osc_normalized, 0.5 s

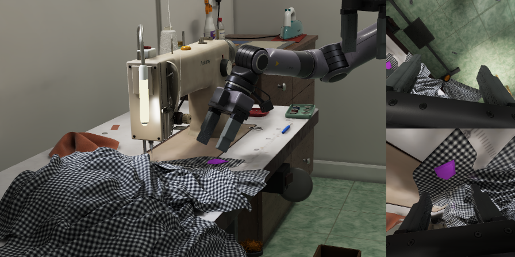R 601 -343 53, 54 10 -84, -19 98 0, 66. L 397 -76 275, 0 0 -100, 0 100 0, 94. Camera 1122 870 440, -35 -90 -26, -93 37 -4

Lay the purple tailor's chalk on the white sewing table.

[-0.015, -0.006, -0.038, 0.000, 0.000, 0.000, 0.08, 0.000, 0.000, 0.000, 0.000, 0.000, 0.000, -1.00]
